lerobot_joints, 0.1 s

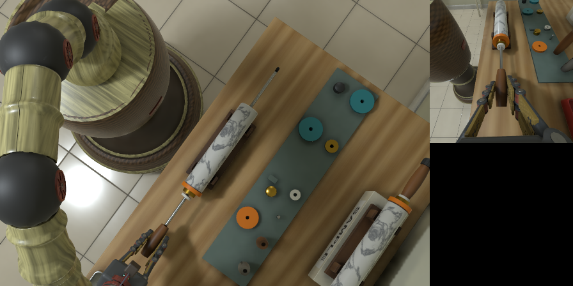R joints 51 28 31 85 26 70 23, 408 -284 67, 0 64 -77, 100 0 0, 27. Torso joints 239. Base. Camera 467 -99 1352, -6 7 -100, 83 56 -1
{"j1.pos": 50.8, "j2.pos": 28.0, "j3.pos": 31.3, "j4.pos": 85.3, "j5.pos": 25.5, "j6.pos": 70.0, "j7.pos": 22.7, "grip.pos": 21, "t1.pos": 238.8, "forward.pos": 0.0, "left.pos": 0.0, "turn_left.pos": 0.0}

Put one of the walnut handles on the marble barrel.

{"j1.pos": 50.1, "j2.pos": 26.9, "j3.pos": 31.8, "j4.pos": 86.6, "j5.pos": 26.1, "j6.pos": 69.2, "j7.pos": 22.7, "grip.pos": 15, "t1.pos": 238.8, "forward.pos": 0.0, "left.pos": 0.0, "turn_left.pos": 0.0}
